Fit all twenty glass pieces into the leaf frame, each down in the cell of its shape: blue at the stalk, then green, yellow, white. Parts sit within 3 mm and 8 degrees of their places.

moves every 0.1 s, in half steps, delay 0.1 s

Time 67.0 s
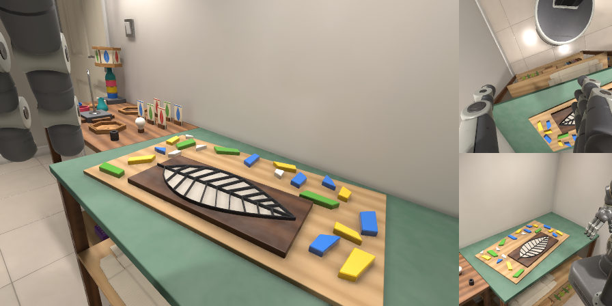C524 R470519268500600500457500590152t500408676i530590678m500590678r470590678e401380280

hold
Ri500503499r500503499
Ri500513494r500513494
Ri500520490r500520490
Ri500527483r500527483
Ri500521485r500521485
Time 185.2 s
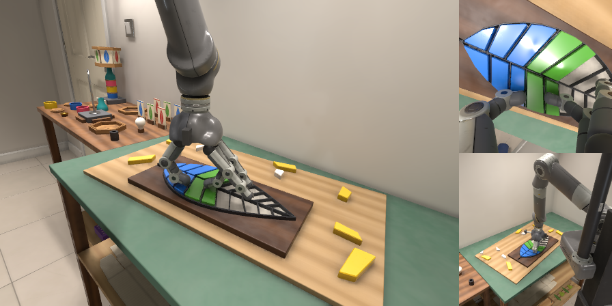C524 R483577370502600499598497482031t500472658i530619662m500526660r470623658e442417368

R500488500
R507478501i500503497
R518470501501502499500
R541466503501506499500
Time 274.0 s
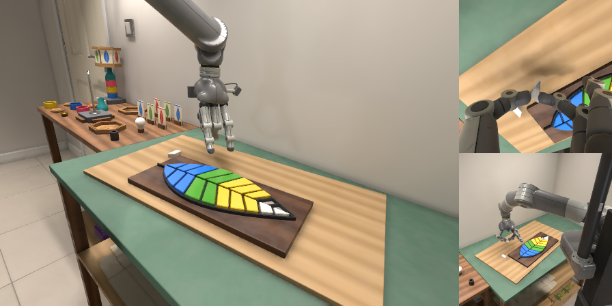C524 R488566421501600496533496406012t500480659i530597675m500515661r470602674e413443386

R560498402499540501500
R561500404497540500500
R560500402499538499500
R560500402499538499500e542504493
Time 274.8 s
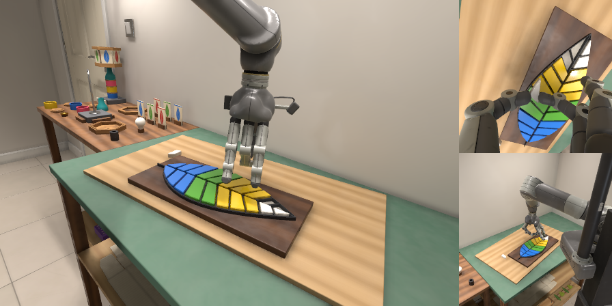C524 R513566380499600496477496403012t500480659i530595676m500515661r470602674e431442382

R553520412499534499500e560524483
R545522427500528500500e555526483
R533520448500522500500
R519516468499514499500
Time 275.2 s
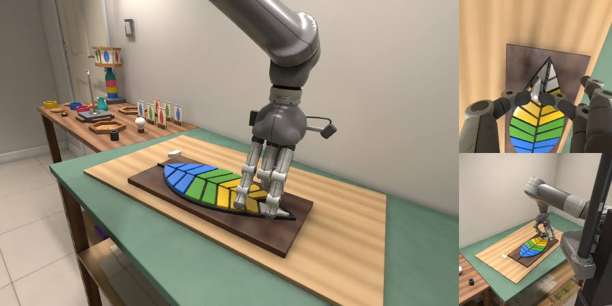C524 R526571359498600496450496413012t500480659i530595676m500515661r470602674e447449378

R507508487
hold
hold
hold
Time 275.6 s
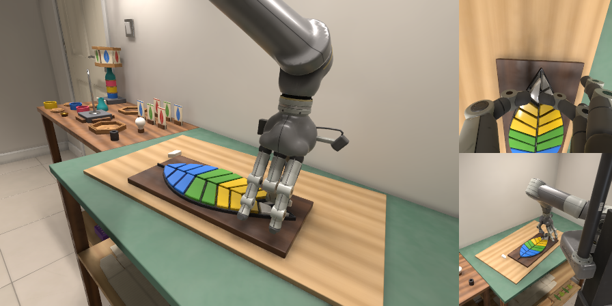C524 R527573357498600496447495415012t500480659i530595676m500515661r470602674e448450377

Ri500508496r500505497
Ri500512494
Ri500511494
Ri500511493r500504497
Ri500511493r500504497
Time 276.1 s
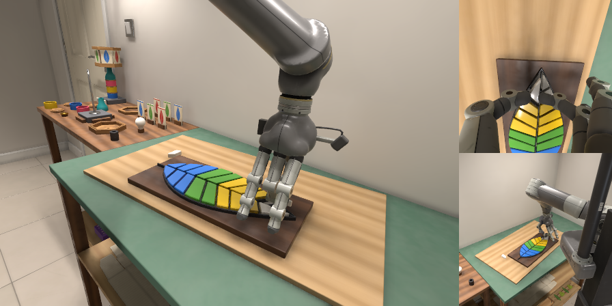C524 R527573357498600496447495415012t500480659i530606670m500515661r470605672e448450377

Ri500511493
Ri500510492r500505497
Ri500510492
hold
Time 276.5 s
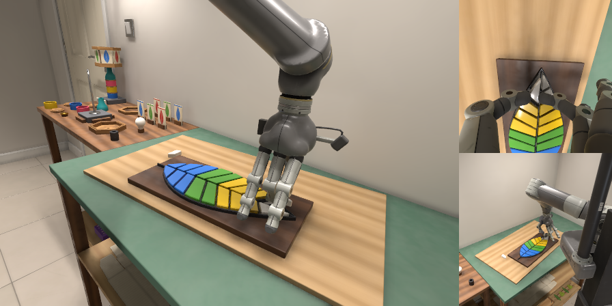C524 R527573357498600496447495415012t500480659i530618663m500515661r470604673e448450377

hold
R501504499501502501500
R503510497
R501514496
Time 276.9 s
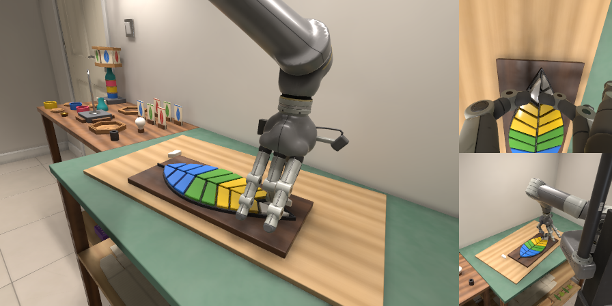C524 R528573357498600496446496416012t500480659i530625656m500515661r470608670e449450377

R500516497501502499500
R500514500
R500512500
R500510500
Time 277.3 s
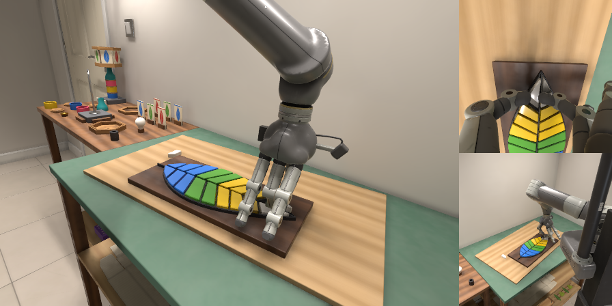C524 R528576356498600497445496416012t500480659i530625656m500515661r470608670e449452377

R500506500
R500504500
hold
hold
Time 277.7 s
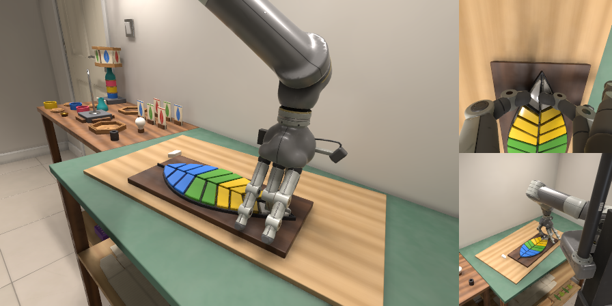C524 R528578356498600497445496416012t500480659i530625656m500515661r470609670e450453377

Rt500510494i500501499m500485492r500503498
Rt500503498m500495497r500501499
Rt500499500i500499500m500501500r500499500
Rt500498500i500499501m500502500r500499501
Rt500496500m500504500r500499501
Rt500497500r500500501
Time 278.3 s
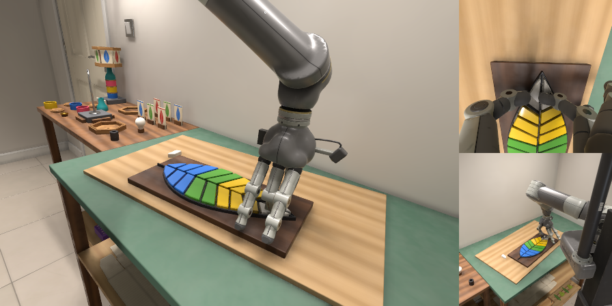C524 R528578356498600497445496416014t500479659i530625656m500516660r470609670e450453377

hold
hold
R500498500m500502501
R500492500
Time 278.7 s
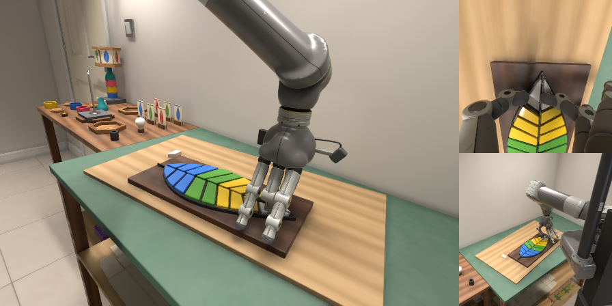C524 R528578356498600497445496416019t500476659i530625657m500518660r470607671e450453377

R499482501r500505497
R492474509500494500500t500501500r500507495
R482468519500486500500t500502499m500499499r500513490
R463466536499476501500r500512490
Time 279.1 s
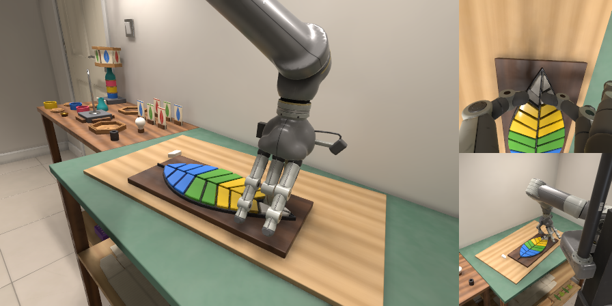C524 R527573358498600497448497415020t500477659i530625657m500520661r470612668e448450377

R446466554499466501500
R433476568500456500500t500501500r500506495e430466519
R424488574500450500500
R420496579499450501500r500502498
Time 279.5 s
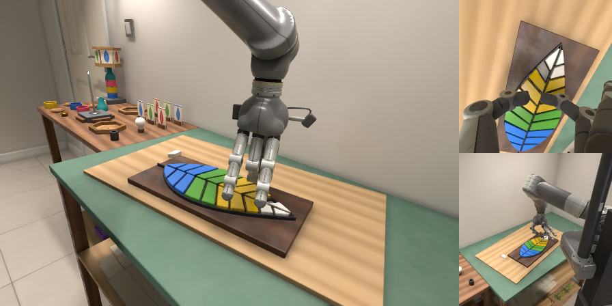C524 R512567372500600496480496402018t500478658i530625657m500519660r470624657e432440381

R421498580499448501500
R421500577500448500500r500501499
R423500578500450500500r500504496
R423500578499450501500e439492506
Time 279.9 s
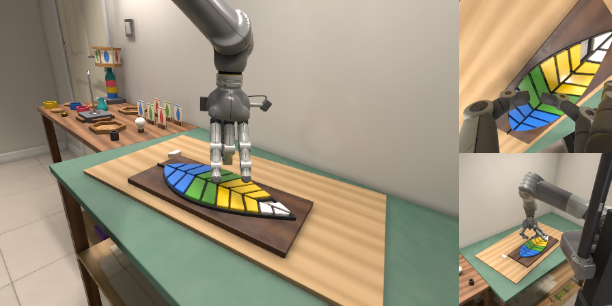C524 R494567390501600496520495402018t500478658i530625657m500519660r470622659e418435383

R421500580500448503500e442492503
R420502579501450501500
R421504577500450500500
R423508578500448500500
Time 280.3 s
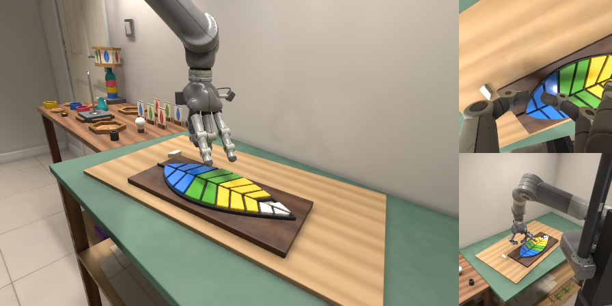C524 R479567406502600496552495415018t500478658i530625657m500519660r470622659e408434383

R424514577501450501500
R430518568501456501500
R441520557500462500500
R459518541500472500500e482518505
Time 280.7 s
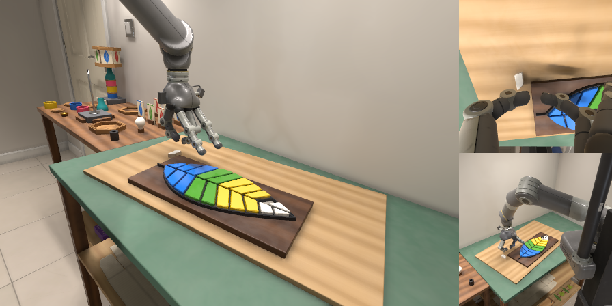C524 R462571422503600497579495439018t500478658i530625657m500519660r470622659e399435384

R475512526501484501500e489514503
R490506510501494501500
hold
hold
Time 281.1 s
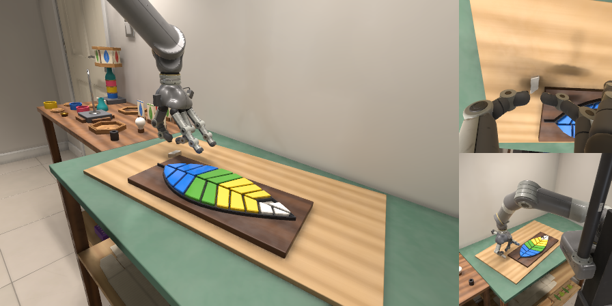C524 R458573427503600497586496449018t500478658i530625657m500519660r470622659e396438384

hold
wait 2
R500506500
R500514500
R501520501501500499500
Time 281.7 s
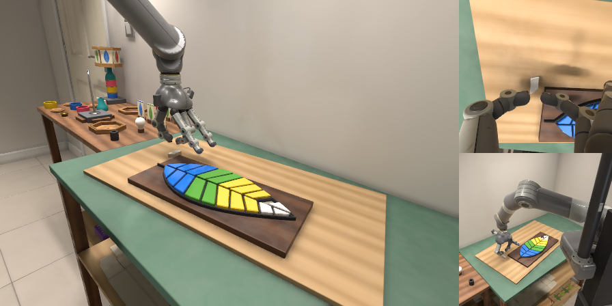C524 R458574426503600497586496448018t500478658i530625657m500519660r470622659e397438384

R501524501
R500526500
R500526500
R499520501
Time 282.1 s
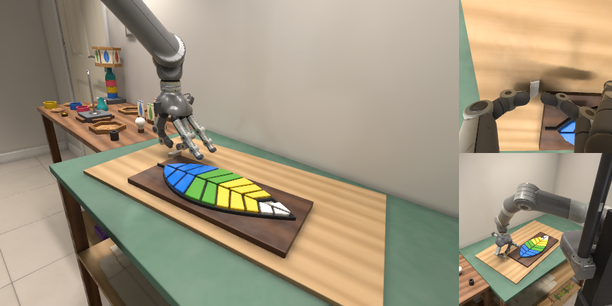C524 R458580427504600498586496448018t500478658i530625657m500519660r470622659e398443386

R500514500
hold
hold
R500500500
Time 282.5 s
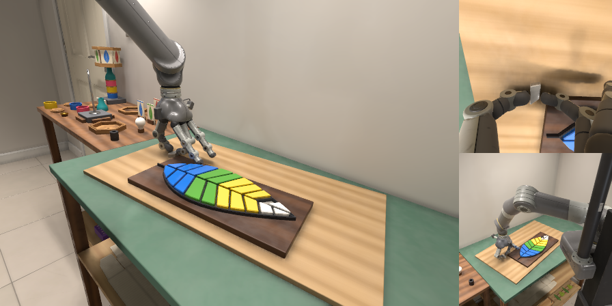C524 R458582427504600498586496448018t500478658i530625657m500519660r470622659e398444386

hold
Rt500504500m500496500r500503497
Rt500505500m500495500
Rt500505500m500495500
Rt500504500m500495500
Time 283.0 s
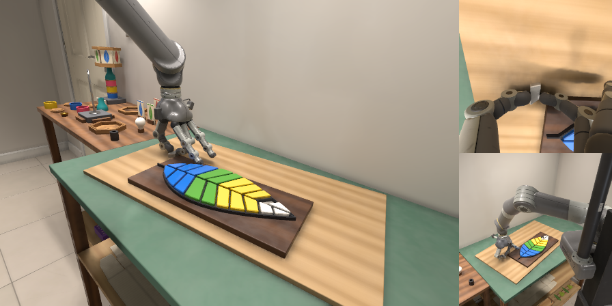C524 R458582427504600498586496448012t500481658i530625657m500516660r470621660e398444386

Rt500503497i500497502m500493496r500502498
Rt500507494i500494505m500486491r500499501
Rt500511492i500493506m500481487r500495504
R500492500i500492506r500493506
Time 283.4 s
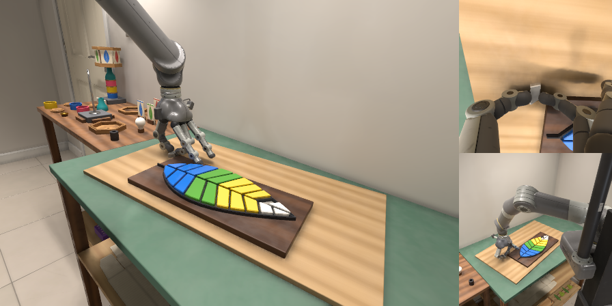C524 R458582427504600498586496448011t500481658i530621660m500515660r470620661e398444386

R499482499t500513493i500492506m500481489r500491507
R499472499i500492506r500492506
R501464499t500513492i500492505
R510458493500502500500i500492505r500497502
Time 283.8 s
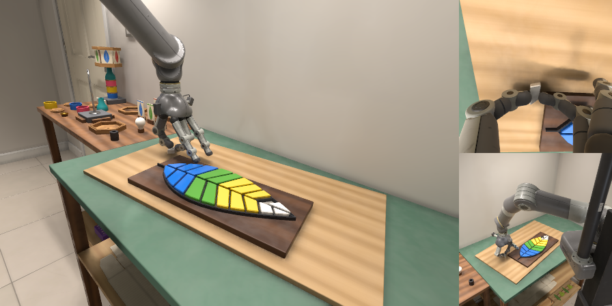C524 R458578427504600498586496448011t500481659i530611668m500515660r470611668e398442385

R521460478500506500500i500492505
R537466461500512500500i500492505
R555472442500518500500i500493504r500499500
R572476427499524501500e538478495
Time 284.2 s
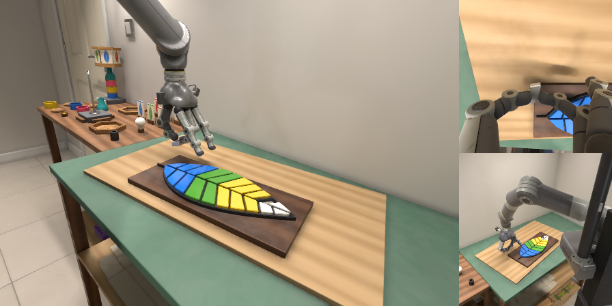C524 R464570420504600498582496443011t500481659i530601674m500515660r470608670e399434383

R581478417499526501500r500497502e547482495
R583488416500526500500i500498501r500494503e555486494
R584494414500526500500e561494494
R583498416500528500500
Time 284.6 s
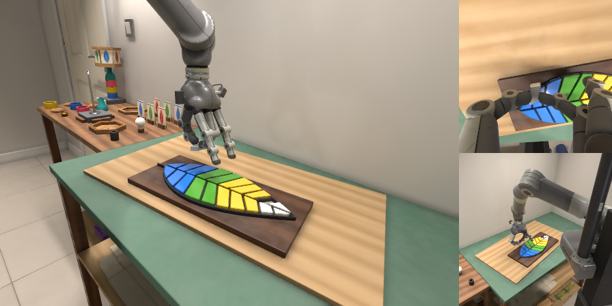C524 R482566402503600498569496428011t500481659i530598675m500515660r470603673e409429382

R581500414499528499500i500499500r500496502
R581502414499526499500r500495502
R581506414500526500500
R583510416500526500500i500498501r500497501
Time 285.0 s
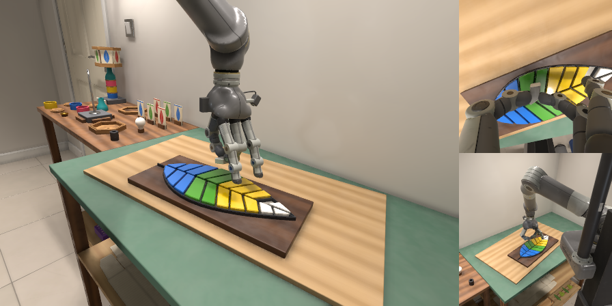C524 R502567381502600497550496413011t500481659i530596676m500515660r470596676e428430379

R581516417499526499500e573528487
R574522424499524499500e566534488
R563522436500520500500e559532487
R544518454500514500500
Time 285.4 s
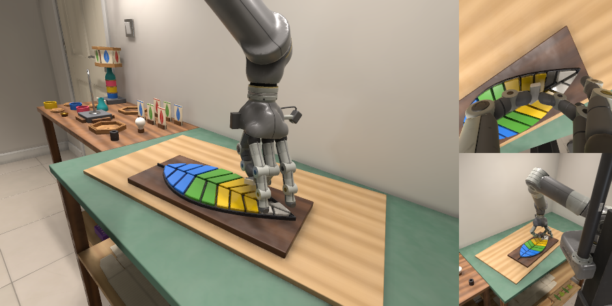C524 R517570366502600496535495406011t500481659i530595677m500515660r470595676e441435377

R526514472500508500500
R511506488499504499500
R501500499500502497500
hold
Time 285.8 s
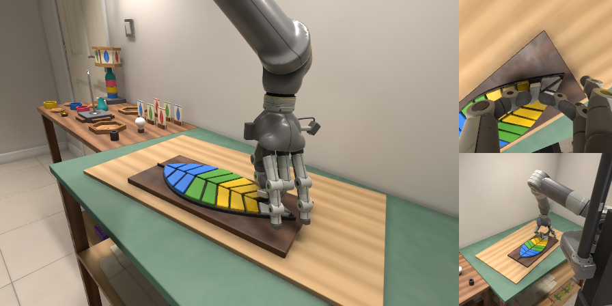C524 R522573361501600495529495405011t500481659i530595677m500515660r470595676e448439375

hold
Ri500509495r500508496
Ri500512494r500512494
Ri500511494r500511494
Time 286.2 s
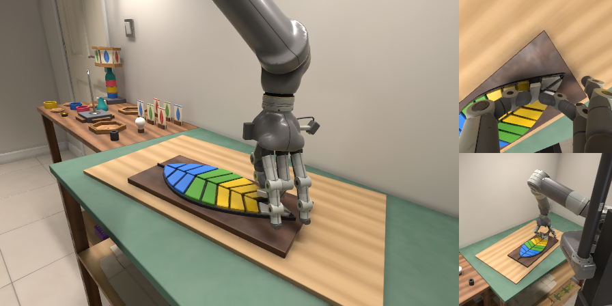C524 R522573361502600496529495404011t500481659i530601673m500515660r470602673e447439375

Ri500511493r500511493
Ri500511493r500511493
Ri500511492r500511492
Ri500510492r500510492
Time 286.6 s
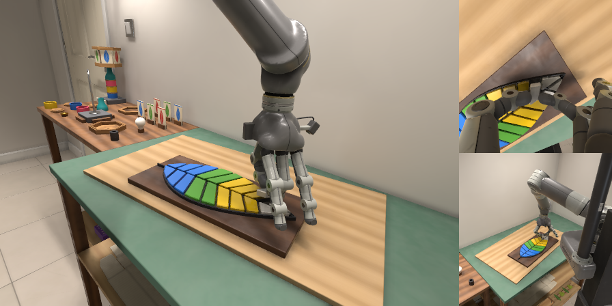C524 R522573361502600496529495404011t500481659i530614666m500515660r470614665e447439375

Ri500510492r500510492
hold
hold
R501506499
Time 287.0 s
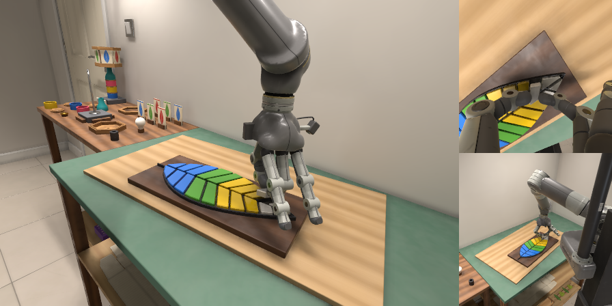C524 R522573361502600496529495404011t500481659i530625657m500515660r470625656e447439375

R501510499501502501500
R501512499
R501514499500502500500
R501514499
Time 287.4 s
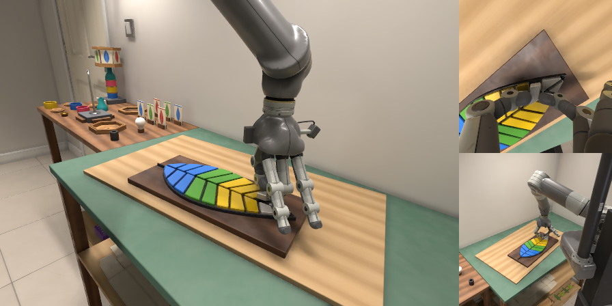C524 R522575360501600496528496404011t500481659i530625657m500515660r470626656e449441375

R500510500
R500508500
R500506500
hold
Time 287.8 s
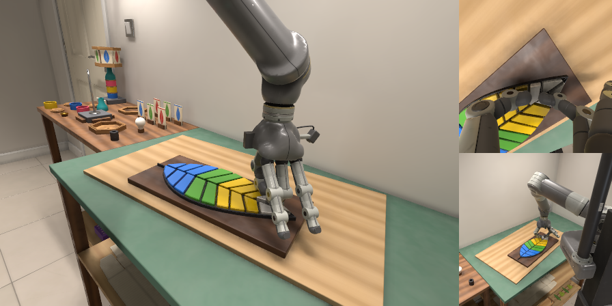C524 R523577360501600496528496404011t500481659i530625657m500515660r470626656e449442375

hold
Rt500507496i500501499m500490495r500501499
Rt500499500i500501500m500499500r500501500
R500502500t500498500i500499500m500501500r500499500
Rt500497500i500500501m500503500r500500501
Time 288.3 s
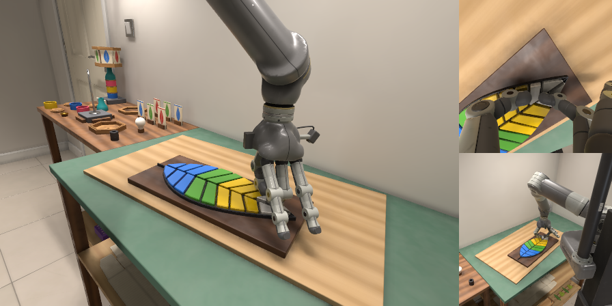C524 R523577360501600496528496404011t500481658i530625657m500515661r470625656e449442375

Rt500495501i500500501m500505500r500501500
Rt500495501i500501500
Rt500495501
hold
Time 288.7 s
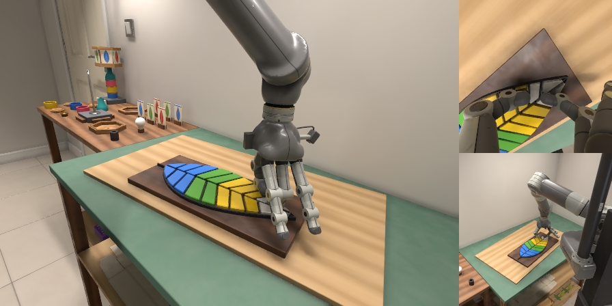C524 R523577360501600496528496404018t500478658i530625657m500519661r470624658e449442375

R500498500
R500492500t500497501
R497482503t500498501
R492472509t500501500
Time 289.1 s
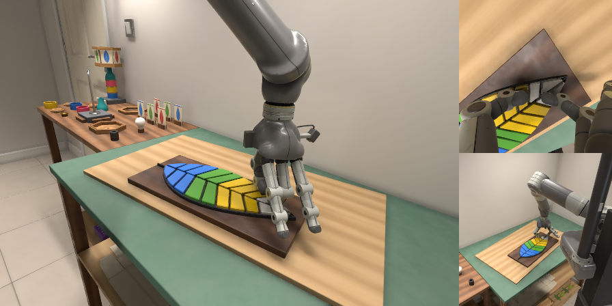C524 R522576361501600496528496404023t500474659i530625657m500520661r470624658e449441375

R484462520t500503499
R474454530
R464456541
R457466551
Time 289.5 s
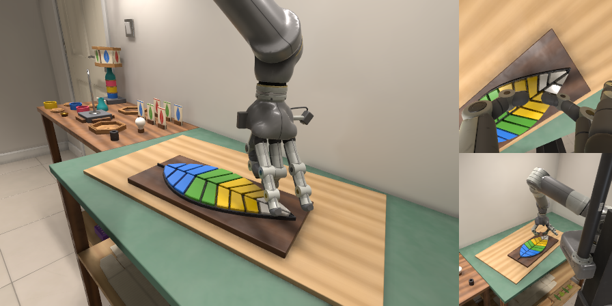C524 R517566367502600496528496404021t500477658i530625657m500520661r470624658e440433376

R455474554e444488516
R455476554e444492516
R453476555
R453476555
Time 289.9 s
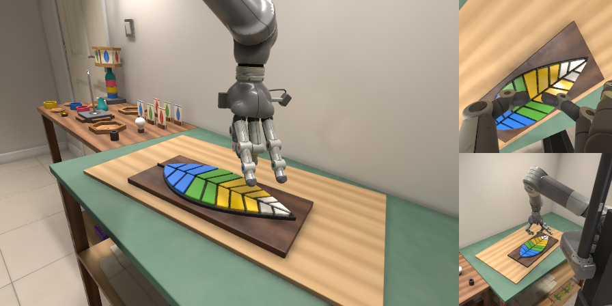C524 R506560379502600496528496404020t500477658i530625657m500520661r470624658e428430379

R457476551
R463476545
R470476535
R481476523
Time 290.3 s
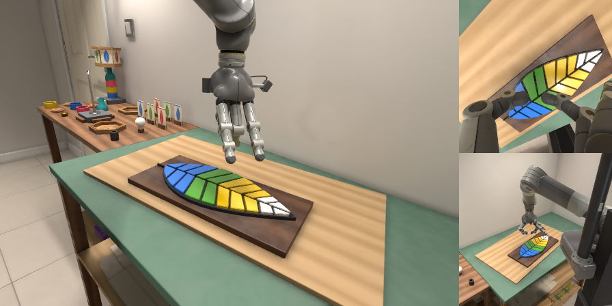C524 R498555389502600496528496404020t500477658i530625657m500520661r470624658e418427380

R492482512
R497490503
R499498501
hold
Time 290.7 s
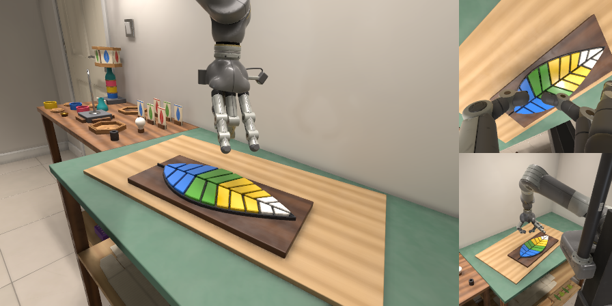C524 R497553391501600496528496404020t500477658i530625657m500520661r470624658e417426380

hold
hold
hold
hold
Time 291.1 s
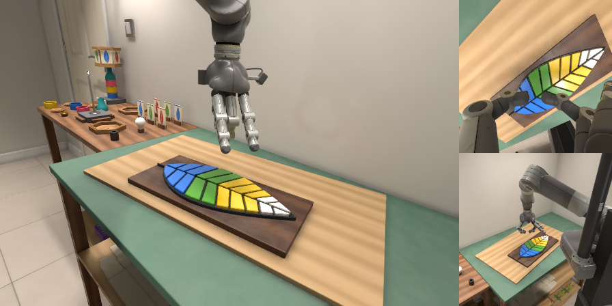C524 R497553391501600496528496404020t500477658i530625657m500520661r470624658e417426380

hold
hold
hold
hold
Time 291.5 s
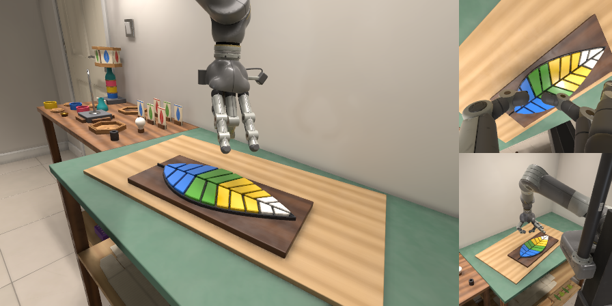C524 R497553391501600496528496404020t500477658i530625657m500520661r470624658e417426380

done
